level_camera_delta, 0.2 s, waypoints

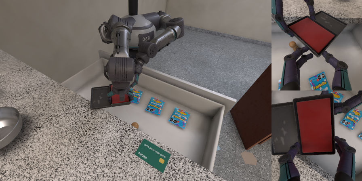R -51 365 323, -10 96 27, 98 5 19, 67, tips 0 -40 96, 8 38 97, -8 38 97. L -34 373 409, -52 59 -62, -77 0 64, 22, tips 0 16 96, 8 -21 97, -8 -12 95. Camera 545, 1 71 71, 100 -1 0

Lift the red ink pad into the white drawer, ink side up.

R496492515500504500484t500530497i500476499m500476499 L497492514501504498485t500494498i500509499m500500500
